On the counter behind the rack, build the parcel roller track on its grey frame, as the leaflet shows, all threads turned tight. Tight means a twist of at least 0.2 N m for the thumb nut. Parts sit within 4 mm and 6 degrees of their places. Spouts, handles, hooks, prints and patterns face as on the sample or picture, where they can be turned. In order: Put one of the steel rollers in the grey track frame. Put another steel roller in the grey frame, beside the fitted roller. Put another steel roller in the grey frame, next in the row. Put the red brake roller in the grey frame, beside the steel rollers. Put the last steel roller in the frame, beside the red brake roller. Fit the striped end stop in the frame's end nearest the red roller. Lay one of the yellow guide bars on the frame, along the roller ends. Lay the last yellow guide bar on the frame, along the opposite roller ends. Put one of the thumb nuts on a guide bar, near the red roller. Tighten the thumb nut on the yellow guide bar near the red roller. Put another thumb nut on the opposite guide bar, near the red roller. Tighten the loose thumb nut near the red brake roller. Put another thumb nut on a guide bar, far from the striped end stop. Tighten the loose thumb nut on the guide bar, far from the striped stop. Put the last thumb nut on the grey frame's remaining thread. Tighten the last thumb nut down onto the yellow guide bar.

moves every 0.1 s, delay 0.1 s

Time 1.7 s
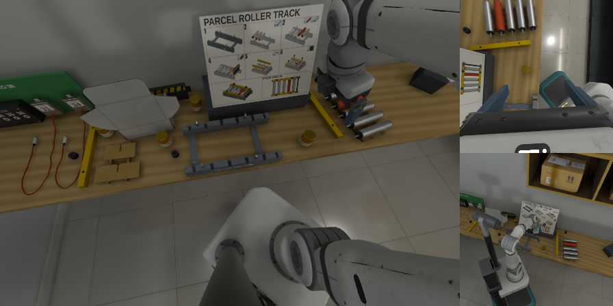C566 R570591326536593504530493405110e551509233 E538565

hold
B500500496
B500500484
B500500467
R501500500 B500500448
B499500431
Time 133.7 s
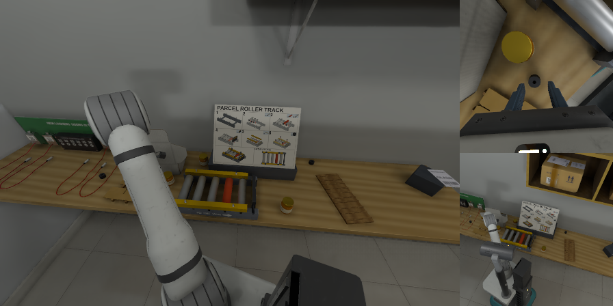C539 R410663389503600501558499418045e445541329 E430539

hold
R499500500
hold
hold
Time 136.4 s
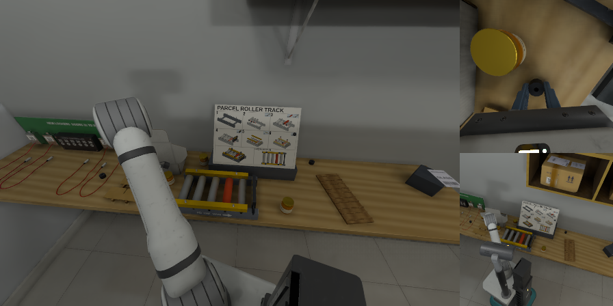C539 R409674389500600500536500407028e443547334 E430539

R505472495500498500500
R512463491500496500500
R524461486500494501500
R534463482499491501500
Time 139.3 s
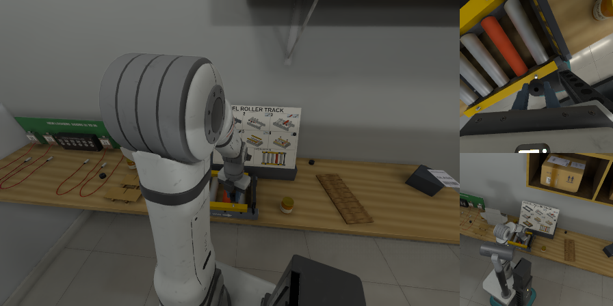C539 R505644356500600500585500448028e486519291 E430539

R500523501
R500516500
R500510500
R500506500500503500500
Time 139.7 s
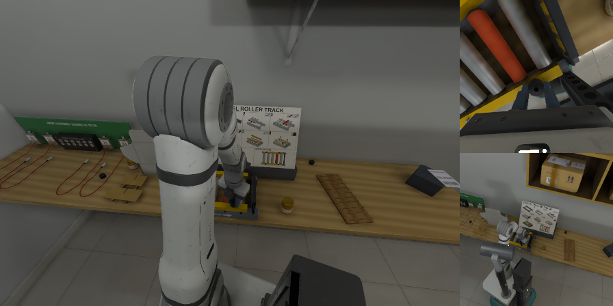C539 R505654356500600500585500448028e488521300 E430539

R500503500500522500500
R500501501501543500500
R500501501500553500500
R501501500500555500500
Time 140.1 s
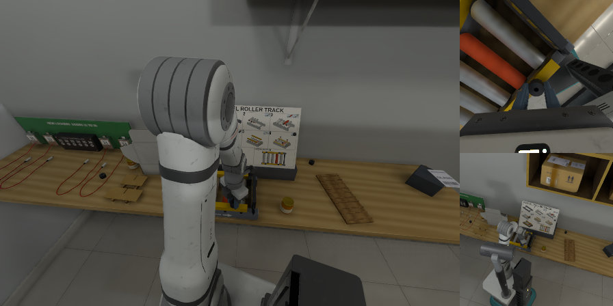C539 R504654356499600500564500423028e489522301 E430539

R501501500500555500500
R501501500500555500500
R501501500500555500500
R501501500500555500500
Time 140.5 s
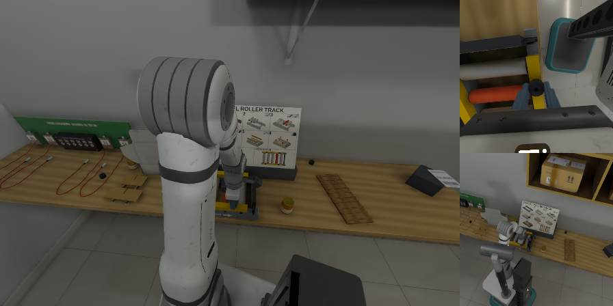C539 R505655356499600500477500403028e489522301 E430539

R501501500500555500500
R501501500500555500500
R501501499500554500500
R500501499500554500500
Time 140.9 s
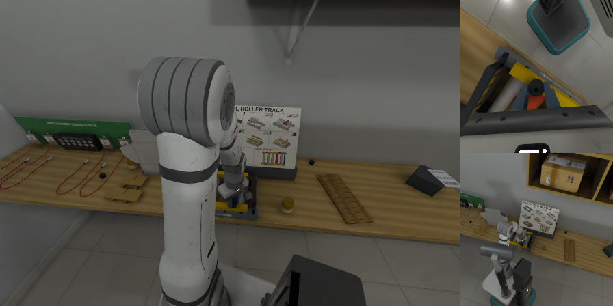C539 R505655356500600500413500451028e489522301 E430539

R500501499500555500500
R500501499500555501500
R500501499500555501500
R500501499500555500500
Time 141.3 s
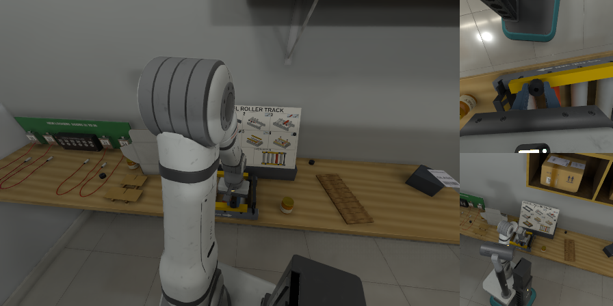C539 R505655356500600500405500530028e489522301 E430539

R500501499500555500500
R499501499500555501500
R499501499501555501500
R499501500501555500500
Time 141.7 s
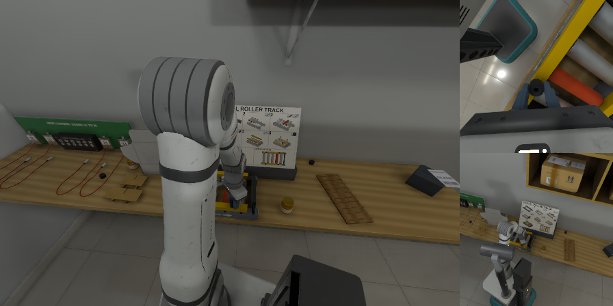C539 R505655356500600500457500590028e488522301 E430539

R499501500501555501500
R499501500501555501500
R499501500501555500500
R499501500501555500500
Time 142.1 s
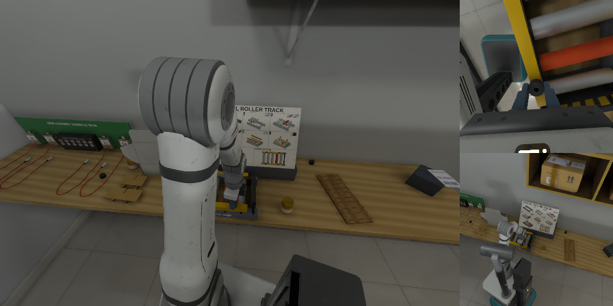C539 R505655356500600499537501593028e489522302 E430539

R499501500501555500500
R499501500501555500500
R499501501501555500500
R500501501501551500500
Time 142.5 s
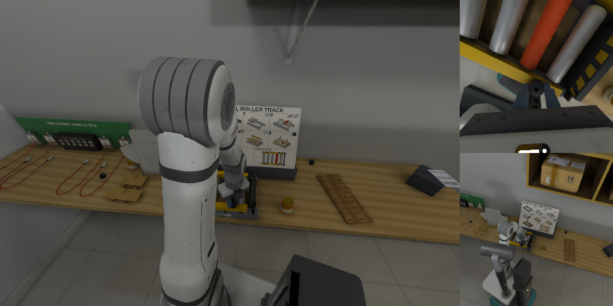C539 R505655356500600499593501536028e488522301 E430539

R500501501501532500500
R500501501501512500500
hold
hold
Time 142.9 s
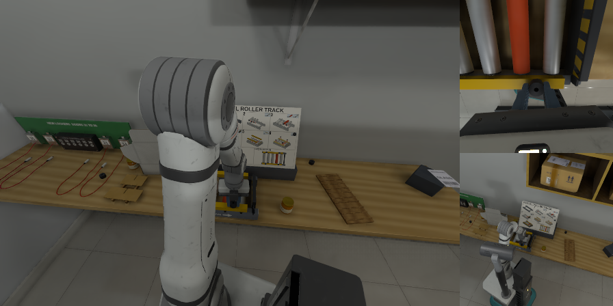C539 R505655356500600499600500498028e489522302 E430539

R500501501501500500510
R500501501501500500509
hold
hold
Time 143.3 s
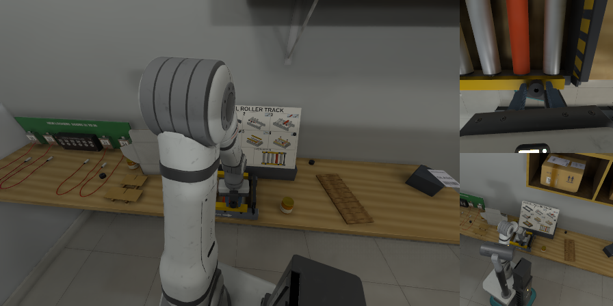C539 R505655356500600500600500497037e489522302 E430539

R500499500500488500500
R500499500500466500500
R500500500500451500500
R500500500500446499500
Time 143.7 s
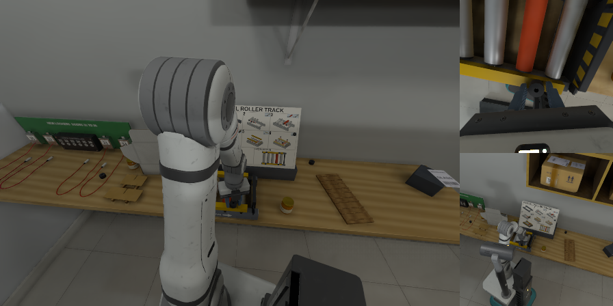C539 R505655356499600500595501530037e489522301 E430539

R500500500500445499500
R500499500500445500500
R500499500500446500500
R500500500500446500500
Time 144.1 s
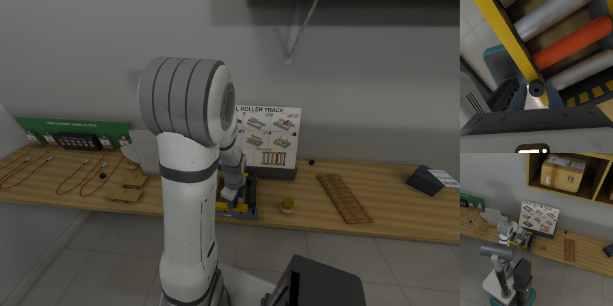C539 R505655356500600500542500591037e489522301 E430539

R500500500500446500500
R500500500500446500500
R500500500500446500500
R500500500500445500500
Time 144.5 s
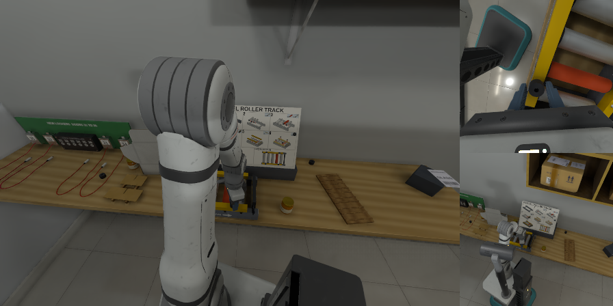C539 R505655356500600500463500593037e489522301 E430539

R500500500500445500500
R500499500500446499500
R500499500500446499500
R500500500500446500500
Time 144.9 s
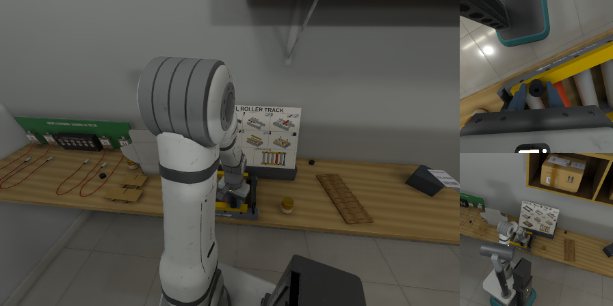C539 R505655356500600500407500535037e489522301 E430539

R500500500500446500500
R500500500500445499500
R500500500500445499500
R500500500500446500500
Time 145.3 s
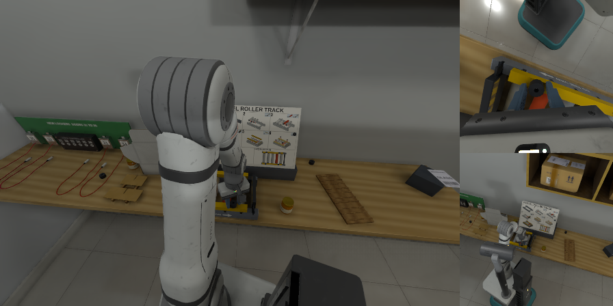C539 R505655356500600500411500455037e489522301 E430539

R500500500500446500500
R500499500500446500500
R500499500500446499500
R500500500500446499500
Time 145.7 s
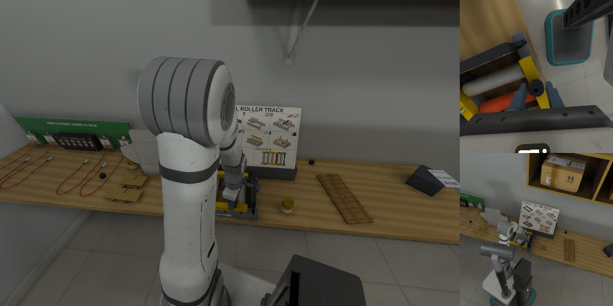C539 R505655356499600500471500404037e489522301 E430539

R500500500500445500500
R500500500500445500500
R500500500500446500500
R499500500500446500500
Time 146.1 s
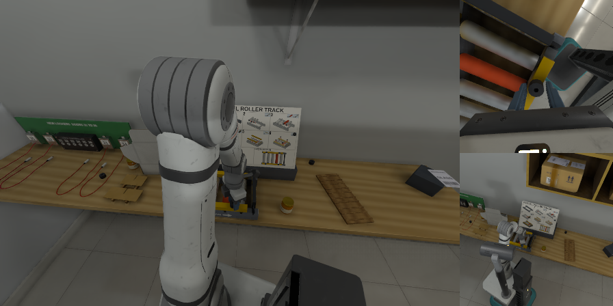C539 R505655356500600500551500414037e489522301 E430539

R500500500500458500500
R500500500500480500500
R500500500500495500500
hold
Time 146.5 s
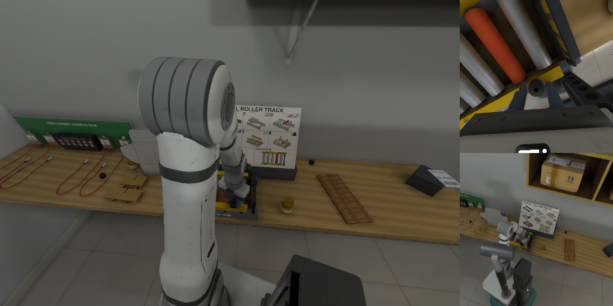C539 R505655356499600500585500448037e489522301 E430539

hold
R500499500500500500487
hold
hold
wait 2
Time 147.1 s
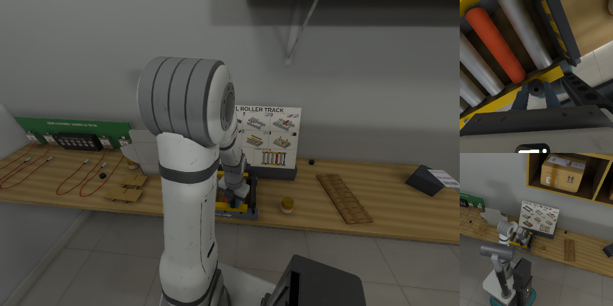C539 R505655356499600500586500448029e489522301 E430539

hold
R501500500500513500495
R500500500500535500500
R500500500500549500500
R501500500500554500500
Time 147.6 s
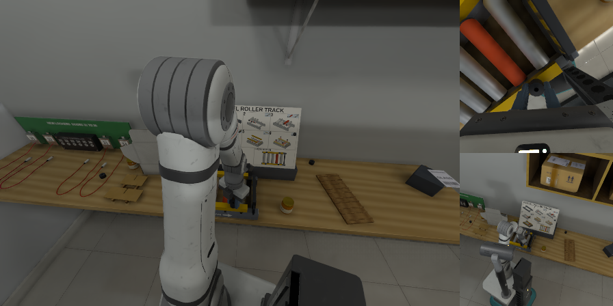C539 R505655356500600500571500429028e489522301 E430539

R501500500500554500500
R501500500500554500500
R501500500500554500500
R501500500500555500500
